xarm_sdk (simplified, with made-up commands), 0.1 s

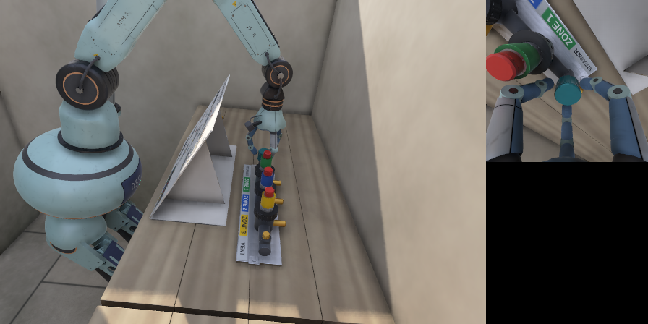R 446 59 80, 0 0 -100, -31 95 0, 48, tips 0 -32 146, 28 16 146, -28 16 147. Base. Camera 370 -713 521, 1 85 -53, 100 4 8
arm.set_servo_cartesian([445.7, 59.0, 80.3, 180.0, 0.2, -162.0])
arm.set_gripper_position(288)
arm.move_thumb(0.0, -32.2, 146.2)
arm.move_index(27.5, 15.8, 146.2)
arm.move_middle(-28.2, 16.0, 146.6)
base.move(0.0, 0.0, 0.0)

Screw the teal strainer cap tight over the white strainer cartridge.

arm.set_servo_cartesian([445.9, 59.9, 80.2, 179.9, 0.0, -162.0])
arm.set_gripper_position(283)
arm.move_thumb(0.0, -30.2, 146.2)
arm.move_index(25.6, 14.8, 146.1)
arm.move_middle(-26.2, 15.0, 146.6)
